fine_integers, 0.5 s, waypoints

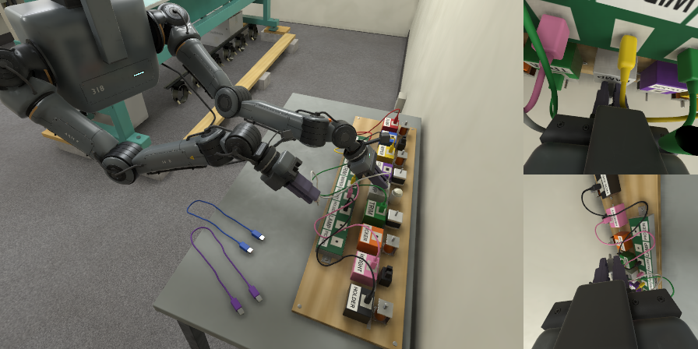R 740 92 187, 79 29 -54, -55 -6 -83, 12. L 821 370 71, 68 25 -69, -34 94 0, 12. Base. Camera 979 -356 734, -48 54 -69, 75 67 0
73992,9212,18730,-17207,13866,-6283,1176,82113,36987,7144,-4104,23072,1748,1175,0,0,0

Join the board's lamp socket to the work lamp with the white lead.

73797,9074,18739,-17229,13819,-6350,0,82119,36995,7455,-4032,23161,1654,0,-12,0,0
